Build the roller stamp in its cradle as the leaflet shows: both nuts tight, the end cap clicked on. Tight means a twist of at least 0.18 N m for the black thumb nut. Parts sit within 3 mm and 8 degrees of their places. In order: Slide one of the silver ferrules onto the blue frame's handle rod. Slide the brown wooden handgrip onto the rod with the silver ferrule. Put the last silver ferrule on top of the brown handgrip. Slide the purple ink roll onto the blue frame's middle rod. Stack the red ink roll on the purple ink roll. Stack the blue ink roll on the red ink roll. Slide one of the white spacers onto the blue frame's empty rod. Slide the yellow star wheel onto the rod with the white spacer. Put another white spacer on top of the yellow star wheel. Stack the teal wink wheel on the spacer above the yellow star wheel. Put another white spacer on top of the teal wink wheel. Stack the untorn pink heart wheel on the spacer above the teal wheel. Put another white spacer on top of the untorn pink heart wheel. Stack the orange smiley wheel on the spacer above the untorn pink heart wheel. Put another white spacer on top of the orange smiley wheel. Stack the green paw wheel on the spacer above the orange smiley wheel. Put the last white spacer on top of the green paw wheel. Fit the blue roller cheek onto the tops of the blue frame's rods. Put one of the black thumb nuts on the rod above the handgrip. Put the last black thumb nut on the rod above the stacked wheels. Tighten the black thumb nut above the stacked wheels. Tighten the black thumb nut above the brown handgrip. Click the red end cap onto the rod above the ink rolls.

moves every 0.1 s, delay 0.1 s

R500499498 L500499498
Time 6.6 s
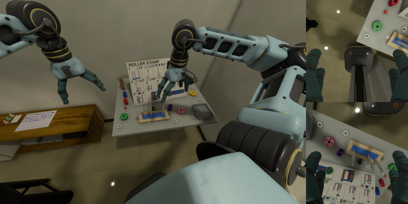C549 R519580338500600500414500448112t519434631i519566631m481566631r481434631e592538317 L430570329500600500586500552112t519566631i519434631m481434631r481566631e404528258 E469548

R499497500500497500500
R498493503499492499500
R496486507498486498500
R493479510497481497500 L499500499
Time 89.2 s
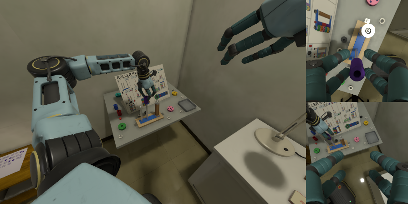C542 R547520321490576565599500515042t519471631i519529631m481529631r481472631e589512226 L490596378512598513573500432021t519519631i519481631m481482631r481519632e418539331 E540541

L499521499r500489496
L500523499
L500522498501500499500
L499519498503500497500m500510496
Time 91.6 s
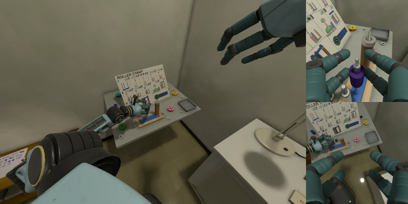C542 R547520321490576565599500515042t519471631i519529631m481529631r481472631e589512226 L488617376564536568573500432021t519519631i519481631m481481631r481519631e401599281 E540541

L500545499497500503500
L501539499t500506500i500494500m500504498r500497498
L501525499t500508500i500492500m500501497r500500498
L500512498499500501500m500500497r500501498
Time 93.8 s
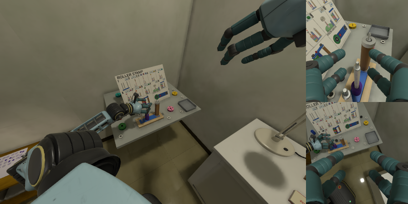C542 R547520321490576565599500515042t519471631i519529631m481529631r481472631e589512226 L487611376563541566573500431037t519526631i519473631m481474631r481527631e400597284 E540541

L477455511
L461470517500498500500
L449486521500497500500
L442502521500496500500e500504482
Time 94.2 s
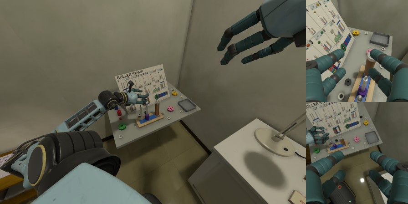C542 R547520321490575565599500515042t519471631i519529631m481529631r481472631e589512226 L481596379562541567573500432040t519528631i519472631m481472631r481528631e397592287 E540541

L440512518501496500500e504510479
L442523513501495500500e506512478
L445531509500494501500e504509478
L448539506499493501500
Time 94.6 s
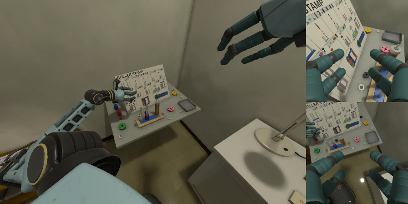C542 R548520321490576565599500515042t519471631i519529631m481529631r481472631e589512226 L461599386559541569576500435040t519528631i519472631m481472631r481528631e398593280 E540541

L452544504500493501500
L456549503500493500500
L460550502501494500500
L467544501501495500500
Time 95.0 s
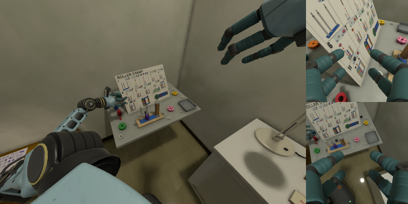C542 R548520321490576565599500515042t519471631i519529631m481529631r481472631e589512226 L444614389554542573581500441040t519528631i519472631m481472631r481528631e400597273 E540541

L475536500501497500500
L485522500
L493510499500499500500
hold
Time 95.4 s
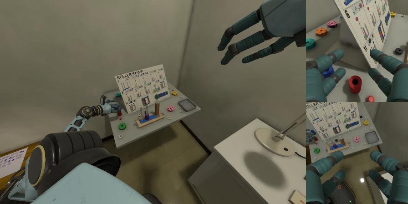C542 R548520321490576565599500515042t519471631i519529631m481529631r481472631e589512226 L434627390551540576583500444040t519528631i519472631m481472631r481528631e404602271 E540541

hold
hold
L500511499
L500522498
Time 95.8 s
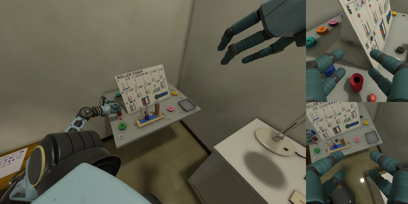C542 R548520321490576565599500515042t519471631i519529631m481529631r481472631e589512226 L433628390550541576583500445040t519528631i519472631m481472631r481528631e404602271 E540541

L500528498500499500500
L501526498
L500517498
hold
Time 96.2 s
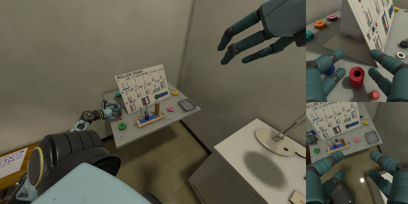C542 R548520321490576565599500515042t519471631i519529631m481529631r481472631e589512226 L433636390550541577584500445040t519528631i519472631m481472631r481528631e407605271 E540541

L500502499
Lt500495500i500505500m500505500r500495500
L500499499i500510500
Lt500495500i500504500r500495500
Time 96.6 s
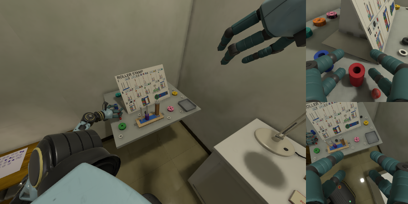C542 R548520321490576565599500515042t519471631i519529631m481529631r481472631e589512226 L434639390550541577584500446039t519528631i519472631m481472631r481528631e408606271 E540541

Lt500495500i500504500m500505500r500495500
Lt500495500i500503500m500505500r500495500
hold
Lt500494498i500510497m500509497r500490497
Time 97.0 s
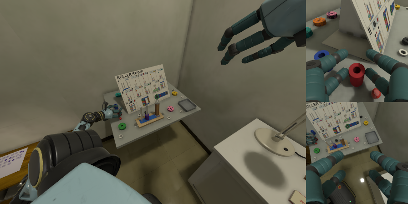C542 R548520321490576565599500515042t519471631i519529631m481529631r481472631e589512226 L433638390550541577584500446026t519521631i519479631m481479631r481521631e408606271 E540541

Lt500487495i500520492m500520492r500479492
L500498499t500484493i500524489m500526488r500474488
L500491499t500504502i500494503m500501501r500500501
L500484499r500501501
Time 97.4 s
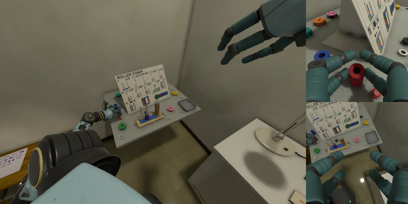C542 R548520321490576565599500515042t519471631i519529631m481529631r481472631e589512226 L433638390550541577584500446000t519509627i519495625m481481630r481518630e408606271 E540541

L500479499
L501479499i500493502
L500485499
L500492499m500502500
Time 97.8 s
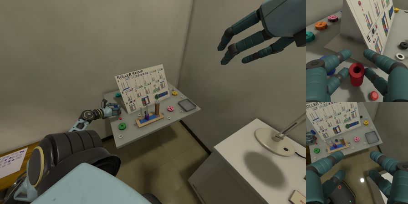C542 R548520321490576565599500515042t519471631i519529631m481529631r481472631e589512226 L433633390550541577584500446019t519518631i519483631m481480632r481520632e406604271 E540541

Lm500503500r500498500
Lm500503499
Lr500497499
Lm500503499
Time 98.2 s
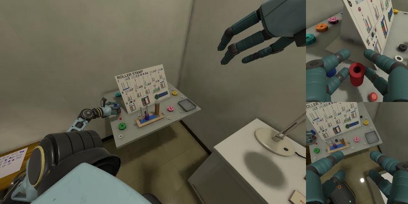C542 R548520321490576565599500515042t519471631i519529631m481529631r481472631e589512226 L433631390550541577584500446020t519518631i519482631m481480632r481520632e405603271 E540541

Lm500503499
L504492497m500504499r500496499
L509480496
L518466493500502500500
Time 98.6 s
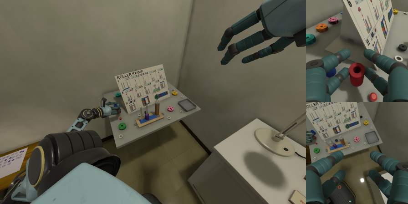C542 R548520321490576565599500515042t519471631i519529631m481529631r481472631e589512226 L434631390550541577584500446020t519518631i519482631m481480632r481520632e405603271 E540541

L527454491501503500500
L535449489501505500500m500505498r500496498
L542450487500507500500r500495498
L547454487500511500500e499499512
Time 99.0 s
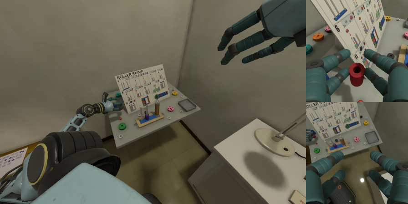C542 R548520321490576565599500515042t519471631i519529631m481529631r481472631e589512226 L442617387552541575583500444020t519518631i519482631m481480632r481520631e401598270 E540541

L551458487500514500500e502504518
L554462487501517499500
L556466487500519499500r500495499
L558471487500521499500
